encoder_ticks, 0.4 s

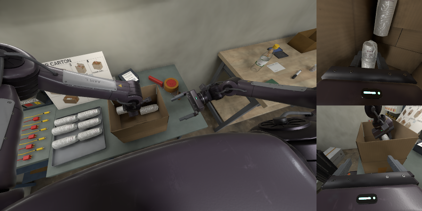R joints 26 83 -62 108 -30 49 29, 357 -200 189, 1 94 -34, 100 -1 0, 110. L joints 97 3 -128 98 -62 -24 97, 484 37 111, 45 13 -88, -89 1 -45, 43. Torso joints 872. Base. Head -17 60. Camera 120 -22 715, 47 -15 -87, -30 -95 0
2346,2994,1347,3279,1708,2605,2373,110,3153,2079,589,3163,1348,1774,3151,43,872,0,0,2048,1851,2732

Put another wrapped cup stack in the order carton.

2345,2993,1347,3277,1708,2607,2372,110,3006,2101,599,3060,1389,1677,3045,41,872,0,0,2048,1851,2732
